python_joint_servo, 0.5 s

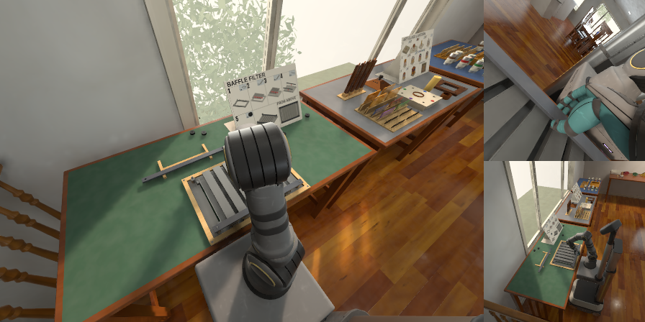R joints -20 14 -41 131 -3 74 159, 241 -105 43, 1 3 -100, -100 1 -1, 18, tips 13 22 104, 20 53 106, 5 53 106. Torso joints 482. Base. Camera 6 119 651, 56 -33 -76, -51 -86 0
arm.servo_j([-0.347, 0.245, -0.711, 2.280, -0.049, 1.284, 2.776])
arm.gripper.move(0.018)
arm.move_thumb(0.013, 0.022, 0.104)
arm.move_index(0.020, 0.053, 0.106)
arm.move_middle(0.005, 0.053, 0.106)
torso.move(0.482)
base.move(0.000, 0.000, 0.000)

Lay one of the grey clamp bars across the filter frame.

arm.servo_j([-0.344, 0.256, -0.708, 2.284, -0.043, 1.270, 2.770])
arm.gripper.move(0.024)
arm.move_thumb(0.013, 0.019, 0.105)
arm.move_index(0.020, 0.056, 0.106)
arm.move_middle(0.005, 0.057, 0.106)
